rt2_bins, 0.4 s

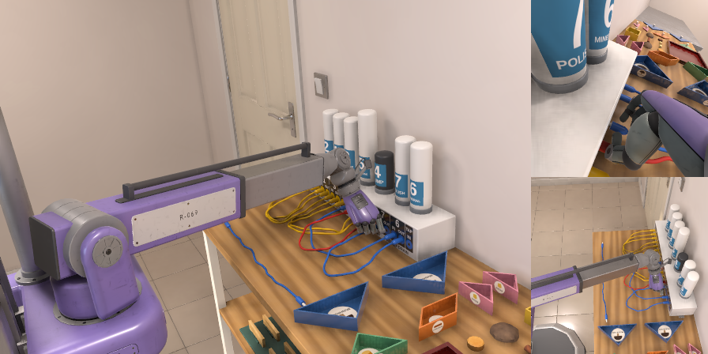R 817 173 33, 32 18 -93, -9 -97 -22, 6, tips 18 29 104, 18 66 105, 7 33 79, -8 30 73, -18 31 63. Base. Camera 21 -888 767, 38 84 -38, 89 -45 -11

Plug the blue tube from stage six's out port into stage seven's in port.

0 116 130 128 121 152 144 233 127 129 128 128 128 128 127 128 130 128 129 131 128 130 132 128 128 128
